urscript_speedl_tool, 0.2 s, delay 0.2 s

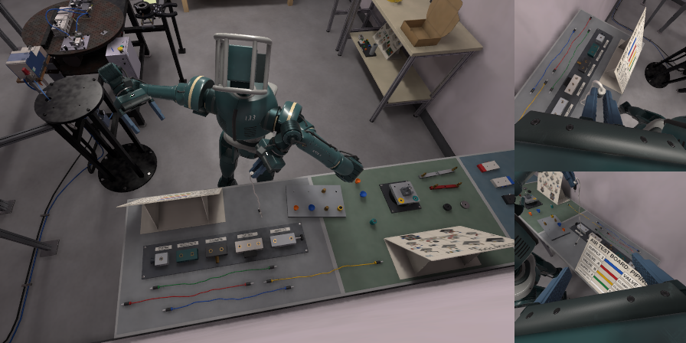R -384 738 608, 57 58 -59, -50 -32 -80, 110. L 10 783 427, -53 81 -24, -42 0 91, 12. Base. Camera 2099, 2 88 48, 100 -3 0

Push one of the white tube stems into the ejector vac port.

speedl(in_tool([0.000, 0.000, 0.000, 0.00, 0.00, 0.00]), a=5) # right
rq_move(0) # right
speedl(in_tool([0.070, -0.020, 0.187, 0.00, 0.00, 0.00]), a=5) # left
rq_move(255) # left
set_base([0.000, 0.000, 0.00])
